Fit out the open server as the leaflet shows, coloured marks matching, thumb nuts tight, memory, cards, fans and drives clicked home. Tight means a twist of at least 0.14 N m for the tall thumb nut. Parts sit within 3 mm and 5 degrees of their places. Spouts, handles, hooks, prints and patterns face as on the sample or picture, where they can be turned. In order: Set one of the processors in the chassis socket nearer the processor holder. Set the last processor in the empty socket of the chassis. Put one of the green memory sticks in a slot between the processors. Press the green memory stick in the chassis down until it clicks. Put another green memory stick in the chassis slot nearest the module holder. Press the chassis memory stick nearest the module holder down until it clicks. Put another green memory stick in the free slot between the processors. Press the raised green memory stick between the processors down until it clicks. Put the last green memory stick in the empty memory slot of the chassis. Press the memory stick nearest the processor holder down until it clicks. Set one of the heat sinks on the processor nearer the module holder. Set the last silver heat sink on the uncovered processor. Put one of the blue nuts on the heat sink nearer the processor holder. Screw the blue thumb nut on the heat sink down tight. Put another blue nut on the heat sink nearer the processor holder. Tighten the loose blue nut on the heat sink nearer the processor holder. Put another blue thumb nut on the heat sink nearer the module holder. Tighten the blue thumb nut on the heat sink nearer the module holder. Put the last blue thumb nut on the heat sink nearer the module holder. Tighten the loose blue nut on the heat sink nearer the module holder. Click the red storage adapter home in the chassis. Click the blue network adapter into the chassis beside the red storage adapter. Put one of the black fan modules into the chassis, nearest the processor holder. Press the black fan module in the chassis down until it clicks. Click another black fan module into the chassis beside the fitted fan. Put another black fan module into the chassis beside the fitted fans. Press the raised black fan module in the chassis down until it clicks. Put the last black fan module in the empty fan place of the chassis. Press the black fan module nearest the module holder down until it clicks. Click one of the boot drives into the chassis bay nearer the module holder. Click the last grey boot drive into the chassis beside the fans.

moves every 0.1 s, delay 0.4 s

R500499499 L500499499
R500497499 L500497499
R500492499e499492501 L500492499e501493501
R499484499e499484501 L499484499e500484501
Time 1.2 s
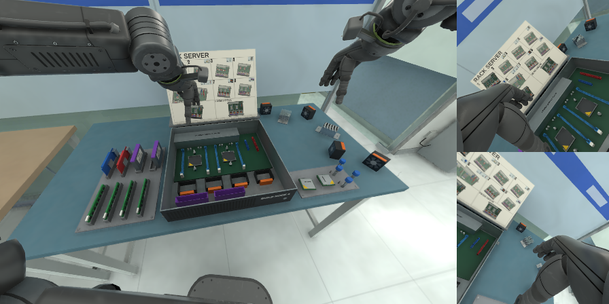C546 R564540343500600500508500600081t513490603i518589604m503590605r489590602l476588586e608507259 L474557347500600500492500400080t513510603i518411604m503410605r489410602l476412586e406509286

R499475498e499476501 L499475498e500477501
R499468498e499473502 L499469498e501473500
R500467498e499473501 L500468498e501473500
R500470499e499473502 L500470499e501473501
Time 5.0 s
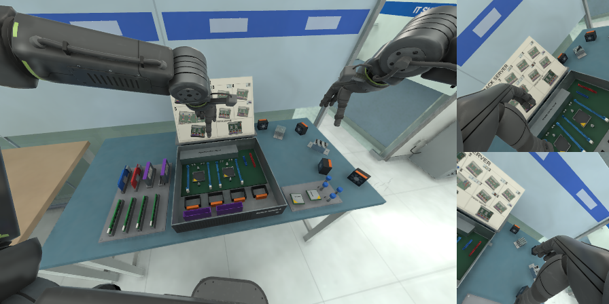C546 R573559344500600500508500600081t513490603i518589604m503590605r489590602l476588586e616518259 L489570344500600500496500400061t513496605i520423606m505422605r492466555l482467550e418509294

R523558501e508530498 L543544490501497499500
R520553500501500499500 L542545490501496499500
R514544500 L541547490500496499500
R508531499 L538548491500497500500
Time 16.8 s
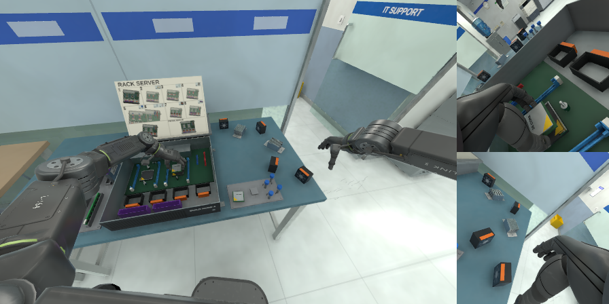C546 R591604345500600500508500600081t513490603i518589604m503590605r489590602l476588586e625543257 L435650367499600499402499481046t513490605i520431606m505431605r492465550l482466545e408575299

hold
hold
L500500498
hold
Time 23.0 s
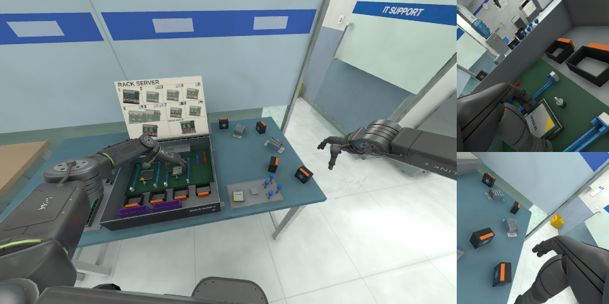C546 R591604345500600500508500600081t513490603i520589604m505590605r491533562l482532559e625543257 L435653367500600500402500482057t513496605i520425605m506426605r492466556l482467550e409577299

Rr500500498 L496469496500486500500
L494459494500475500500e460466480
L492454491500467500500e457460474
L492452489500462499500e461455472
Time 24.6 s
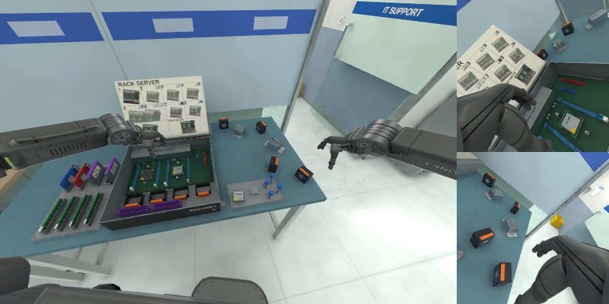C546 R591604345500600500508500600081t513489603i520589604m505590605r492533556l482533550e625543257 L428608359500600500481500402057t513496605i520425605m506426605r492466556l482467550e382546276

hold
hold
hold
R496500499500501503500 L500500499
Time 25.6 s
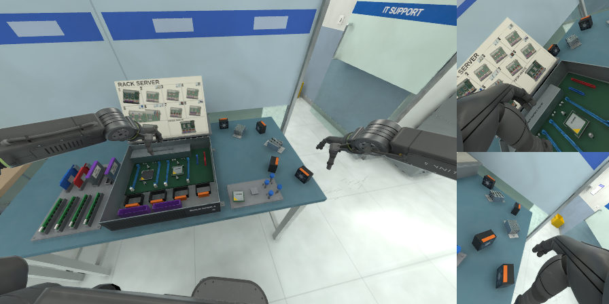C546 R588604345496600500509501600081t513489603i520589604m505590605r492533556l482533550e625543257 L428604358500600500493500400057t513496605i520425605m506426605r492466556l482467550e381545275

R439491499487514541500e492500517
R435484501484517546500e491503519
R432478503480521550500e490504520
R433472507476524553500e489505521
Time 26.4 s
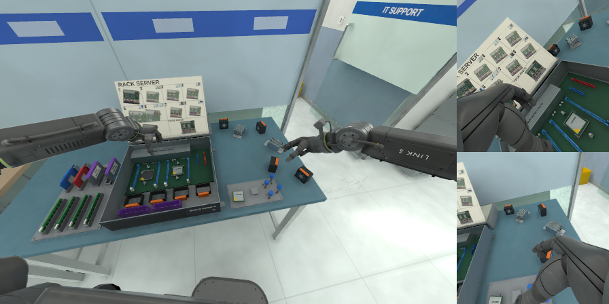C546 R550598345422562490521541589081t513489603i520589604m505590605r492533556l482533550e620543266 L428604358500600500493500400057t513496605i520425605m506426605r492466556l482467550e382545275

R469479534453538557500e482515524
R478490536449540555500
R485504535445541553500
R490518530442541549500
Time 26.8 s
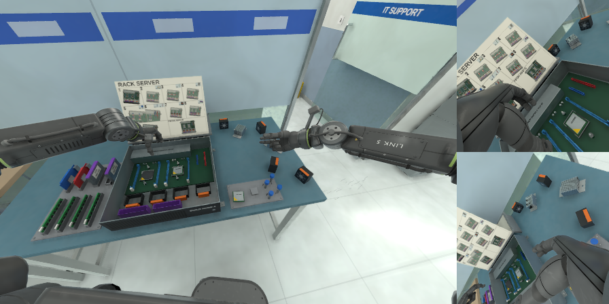C546 R530585352401500512507581558081t513489603i520589604m505590605r492533556l482533550e616545274 L428604358500600500493500400057t513496605i520425605m506426605r492466556l482467550e382545275

R495531523441541545500e481513519
R500540514441540539500e483512516
R502547502442538533500e484512514
R500548490442535527500e487508511
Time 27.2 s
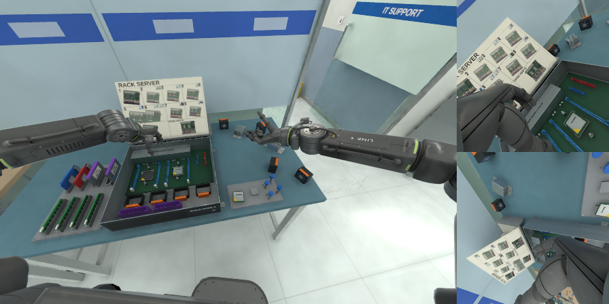C546 R523582367432468566463593508081t513489603i520589604m505590605r492533556l482533550e610550282 L428605358500600500493500400057t513496605i520425605m506426605r492466556l482467550e382545275

R497549478443532523500e486507511
R493547468444528520500
R488542460446525517500
R485536454448522514500
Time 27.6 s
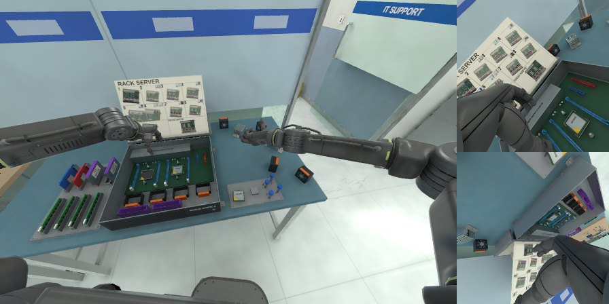C546 R524595373480507598422560480081t513489603i520589604m505590605r492533556l482533550e604554288 L428604358500600500493500400057t513496605i520425605m506426605r492466556l482467550e382545275

R482527450451519512500
R482519450455516510500
R482512452460513508500
R483506456465510507500e492505505
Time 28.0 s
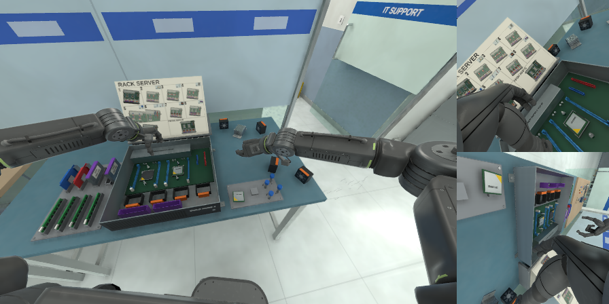C546 R522614362503565576405526481081t513489603i520589604m505590605r492533556l482533550e600556291 L428605358500600500493500400057t513496605i520425605m506426605r492466556l482467550e382545275

R485502462470508506500e492503505
R488499469475505504500e492501505
R491498476481504503500e495502503
R494498484488502502500e495502503
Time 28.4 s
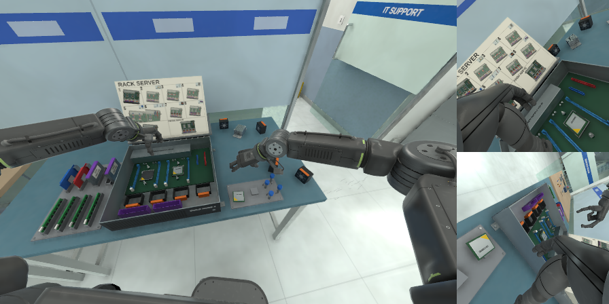C546 R516622344504595532401507492081t513489603i520589604m505590605r492533556l482533550e596558293 L428605358500600500493500400057t513496605i520425605m506426605r492466556l482467550e382545275

R497499491494501501500
hold
R501499498499500501500
hold
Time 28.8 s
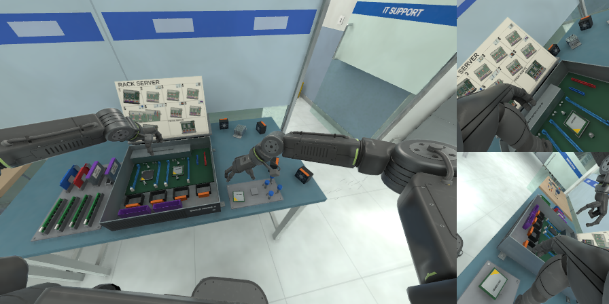C546 R512622332501600504400501497081t513489603i520589604m505590605r492533556l482533550e594558294 L428605358500600500493500400057t513496605i520425605m506426605r492466556l482467550e382545275

R501499499
hold
hold
hold
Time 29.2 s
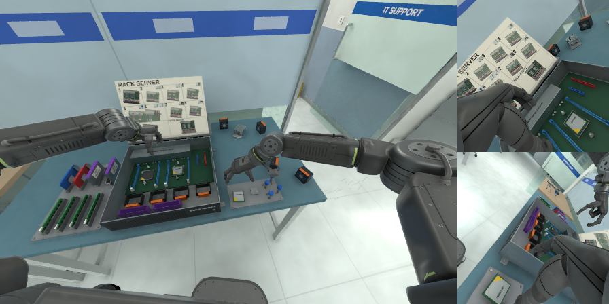C546 R511622331500600500400500498081t513489603i520589604m505590605r492533556l482533550e594558295 L428605358500600500493500400057t513496605i520425605m506426605r492466556l482467550e382545275

R502500498
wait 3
R501502499i500499500
R501513499t500506501i500491501m500494500
R501527499t500511501i500487501m500488500
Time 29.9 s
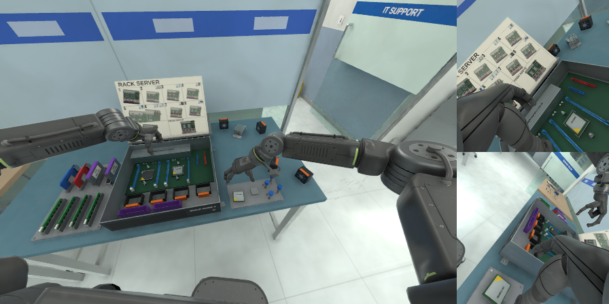C546 R511622331500600500400500498081t513489603i520589604m505590605r492533556l482533550e594559294 L428605358500600500493500400057t513496605i520425605m506426605r492466556l482467550e382545275

R502543499t500508501i500493501m500488500
R501552499500501499500t500505500i500495500m500495500e489529501
R501550498t500501500i500500499e489526501
R501541498t500513501i500494500m500495500r500501499e490520501
R501525498t500502500i500499500m500498500
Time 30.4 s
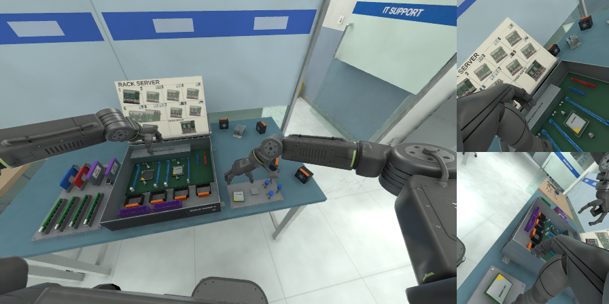C546 R512626331500600500400500498074t513495604i520580605m505584605r492533556l482533550e594561294 L428605358500600500493500400057t513496605i520425605m506426605r492466556l482467550e382545275

Rt500509500i500495500m500496499r500500499
Rt500497499i500502500m500501500r500500501
Rm500501500
hold
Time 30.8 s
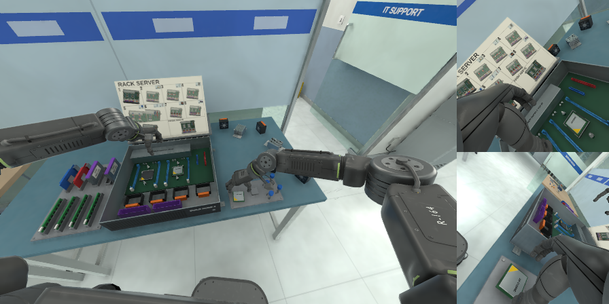C546 R512642331501600499400501499062t513502605i520576605m505577605r492534556l482533550e590569295 L428604358500600500493500400057t513496605i520425605m506426605r492466556l482467550e382545275

R501501499
R501509501500499501500
R501518502
R501523501501499501500
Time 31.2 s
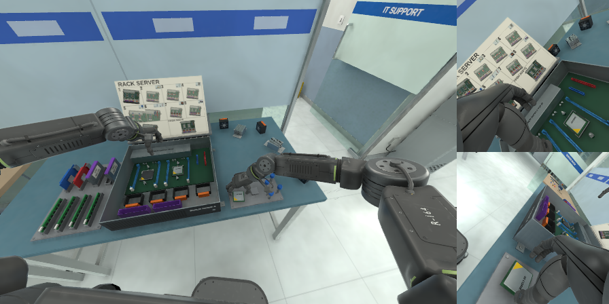C546 R512646331501600500400501499058t513505604i520575605m505575605r492534556l482533550e590571295 L428604358500600500493500400057t513496605i520425605m506426605r492466556l482467550e382545275

R500522500
R501514499
hold
R501501499
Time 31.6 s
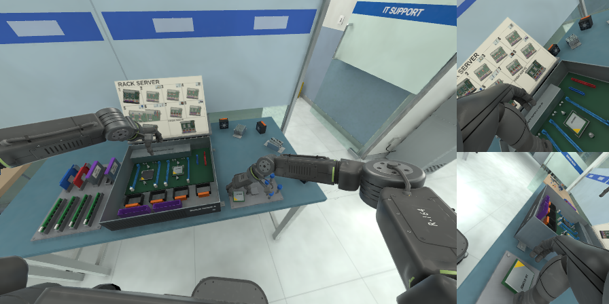C546 R512648331500600499400500498060t513503604i520576605m505576605r492534556l482533550e589573294 L428604358500600500493500400057t513496605i520425605m506426605r492466556l482467550e382545275

hold
hold
Rt500506500i500495500m500495500
hold
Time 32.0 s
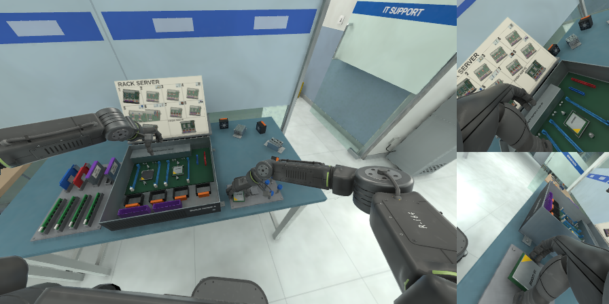C546 R512654332500600500400500498060t513503604i520576605m505576605r492534556l482533550e588577294 L428604358500600500493500400057t513496605i520425605m506426605r492466556l482467550e382545275

Rt500506500i500495500m500495500
Rt500501500i500499500m500499500
Rt500505500i500498500m500497500r500500499
Rt500507500i500497500m500497500r500500497l501500498
Rt500507500m500497500
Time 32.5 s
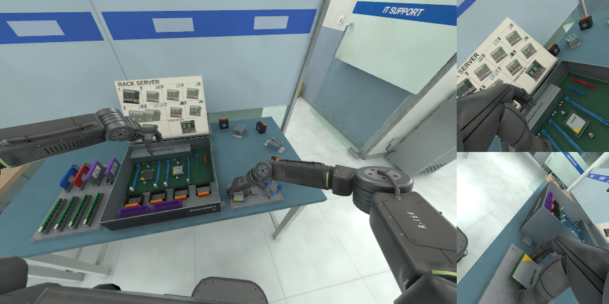C546 R512654332500600500400500498051t513508604i520571605m505571605r492534556l482533550e588577294 L428604358500600500493500400057t513496605i520425605m506426605r492466556l482467550e382545275

Ri500496500m500496500l501500498
Rt500506500r500500498l500500498
Rm500496499r500500498
Rr500500498l500500498
R501498499
R503490499r500501498l500501499
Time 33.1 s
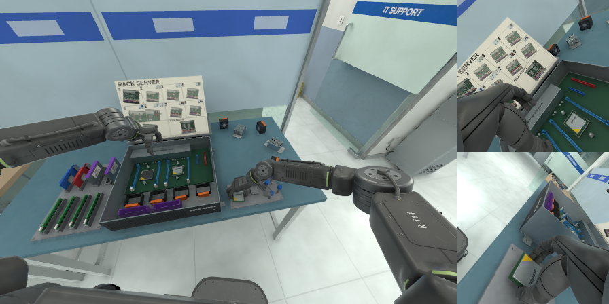C546 R512654332500600500400500498047t513510605i520569605m505569606r492534553l482533547e588577294 L428604358500600500493500400057t513496605i520425605m506426605r492466556l482467550e382545275

R506479499499502500500
R516469501499505500500
R527462502500509500500e528474491
R538461503500513500500e534470486
R543462503500515500500e536472481
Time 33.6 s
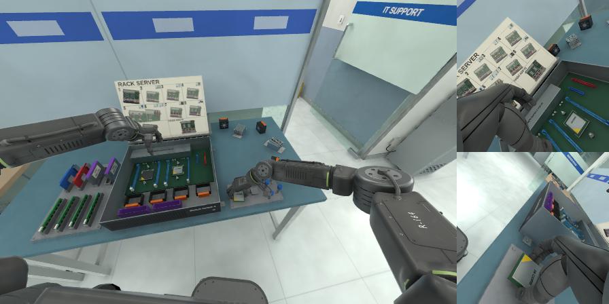C546 R512654331500600500400500498047t513510605i520569606m505569605r492534551l482533545e588577294 L428604358500600500493500400057t513496605i520425605m506426605r492466556l482467550e382545275

R544466503500515500500e534474479
R541469503500514500500t501507499r500501499l500500499
R534475502499512500500
R526480501499509500500
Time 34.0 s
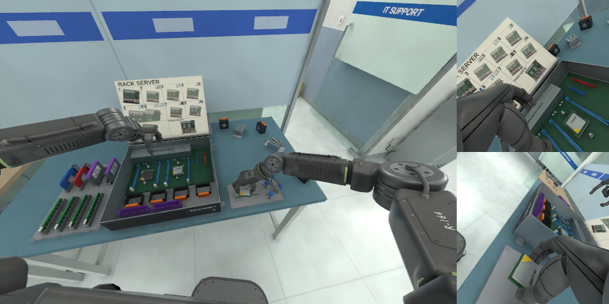C546 R520642332500600500400500507047t513510605i520569606m505569605r492535550l482534545e597569291 L428604358500600500493500400057t513496605i520425605m506426605r492466556l482467550e382545275

R516488500
R507494500500502500500
hold
hold
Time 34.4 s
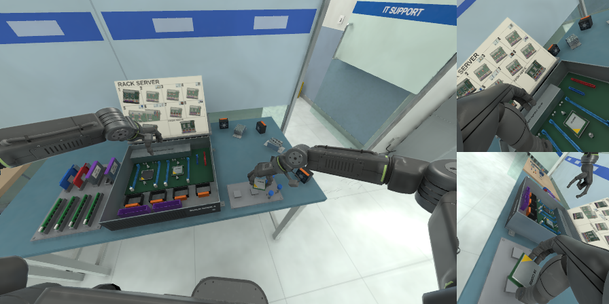C546 R533631334500600500403500524047t513510604i520569606m505569605r492535549l482534544e607560284 L428604358500600500493500400057t513496605i520425605m506426605r492466556l482467550e382545275

hold
hold
B502503506
B505508516
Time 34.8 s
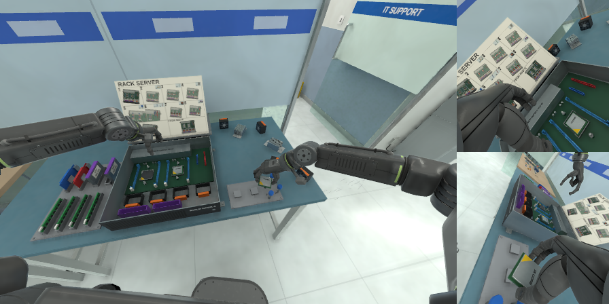C546 R537628334500600500404500528047t513510604i520569606m505569605r492536549l482534544e610559281 L428604358500600500493500400057t513496605i520425605m506426605r492466556l482467550e382545275

B508514528
B511520540
R497499500 B514526550
B517530559
B518534567
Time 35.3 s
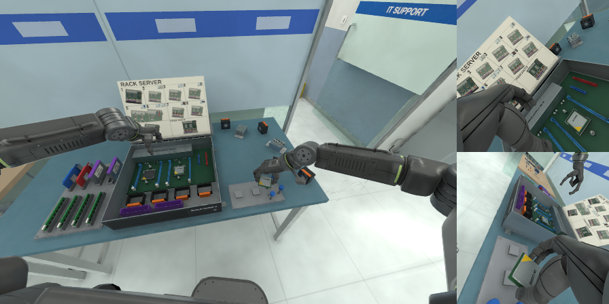C546 R537628335499600500404499528047t513510604i520569606m505569605r492536549l482534544e609559282 L427604359500600501493501400057t513496605i520425605m506426605r492466556l482467550e380545276

B519537574
B520540578
B521541580
B522542581
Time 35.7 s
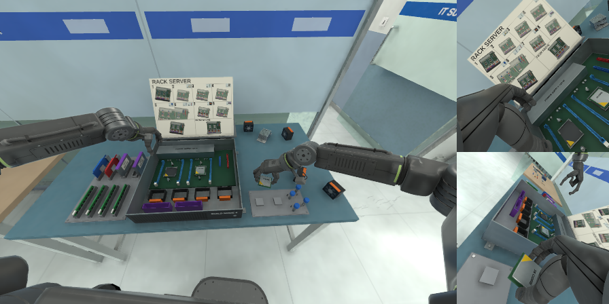C546 R537628334500600500404500528047t513510604i520569606m505569605r492536549l482534544e609559281 L427604358500600500493500400057t513496605i520425605m506426605r492466556l482467550e381545275

B521541581
B520540578
B519537573
B518533566
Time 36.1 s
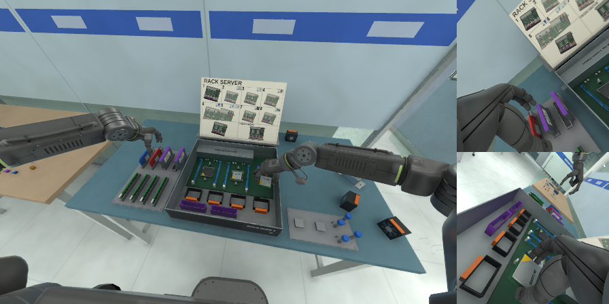C546 R537628334500600500404500528047t513510604i520569606m505569605r492536549l482534544e610559281 L427604358500600500493500400057t513496605i520425605m506426605r492466556l482467550e381545274

B516529558
B514525549
B511520539
B508514528
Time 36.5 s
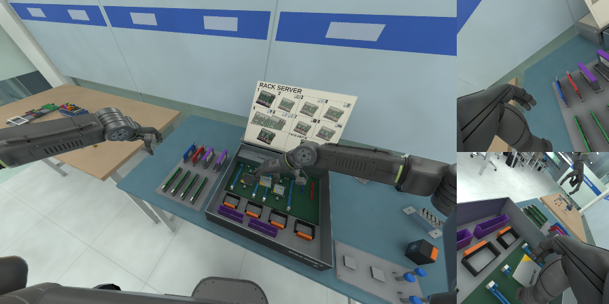C546 R537628334500600500404500528047t513510604i520569606m505569605r492536549l482534544e610559280 L428604358500600500493500400057t513496605i520425605m506426605r492466556l482467550e382545274

B504507516
hold
hold
hold
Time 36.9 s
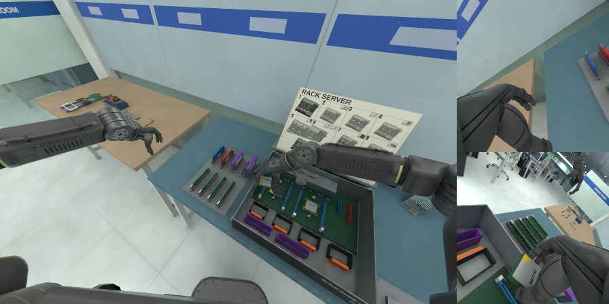C546 R538628334500600500404500528047t513510604i520569606m505569605r492536549l482534544e611559280 L428604358500600500493500400057t513496605i520425605m506426605r492466556l482467550e382545274

hold
hold
hold
hold
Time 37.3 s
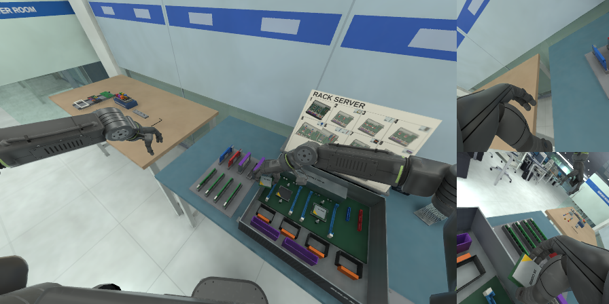C546 R538628334500600500404500528047t513510604i520569606m505569605r492536549l482534544e611559281 L428604358500600501493501400057t513496605i520425605m506426605r492466556l482467550e382545275

hold
R513504500500504500500
R527510501500509500500
R544517503500515500500
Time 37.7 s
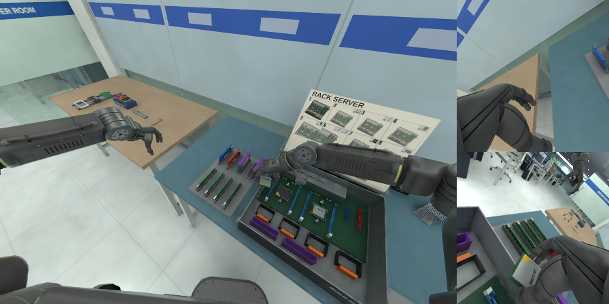C546 R537628334500600500404500528047t513510604i520569606m505569605r492536549l482534544e610559281 L428604358500600500493500400057t513496605i520425605m506426605r492466556l482467550e382545275

R554523504500519500500
R556530504501520500500e515507478
R551535503500518500500e510510483
R536536502500512500500
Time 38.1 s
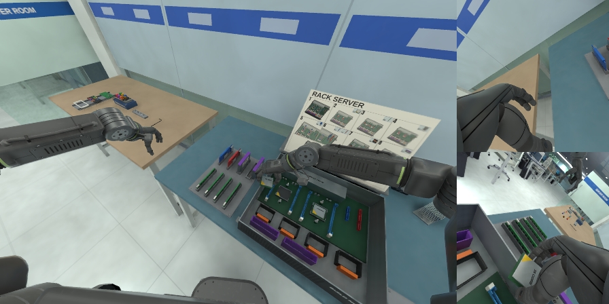C546 R541630335500600500405500532047t513510604i520569606m505569605r492536549l482534544e612560279 L428604358500600500493500400057t513496605i520425605m506426605r492466556l482467550e382545275

R521533501500507499500
R509522500
hold
hold
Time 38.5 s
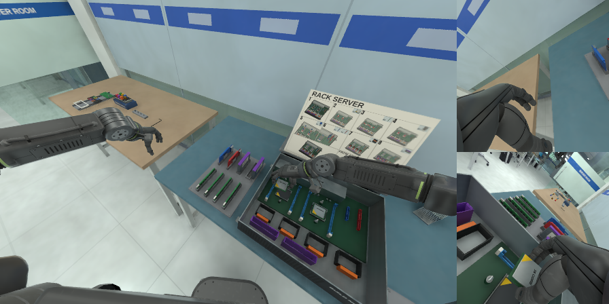C546 R558639337499600500414499552047t513510604i520569606m505569605r492536549l482534544e617562272 L428604358500600501493501400057t513496605i520425605m506426605r492466556l482467550e381545275

hold
hold
hold
hold
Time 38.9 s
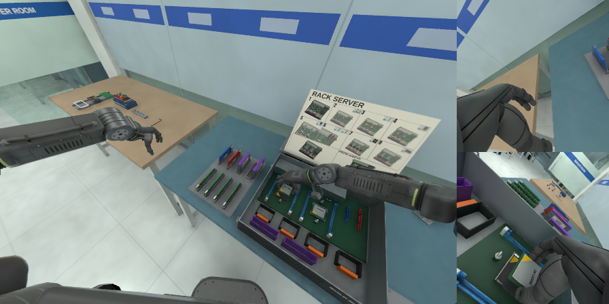C546 R564648337500600500418500557047t513510604i520569606m505569605r492536549l482534544e617566271 L428604358500600500493500400057t513496605i520425605m506426605r492466556l482467550e382545275

R499499499
hold
R499499499
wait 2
R498501498501500501500
R496504496501499501500
R496506495
R498507497
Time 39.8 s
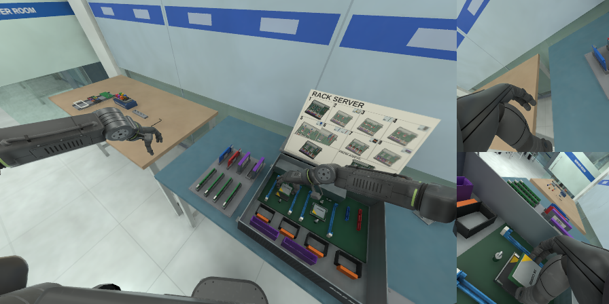C546 R564648337500600500418500557047t513510604i520569606m505569605r492536549l482534544e617566271 L428604358500600500493500400057t513496605i520425605m506426605r492466556l482467550e382545275

R499507498
R500506499
R500505499
R500504499
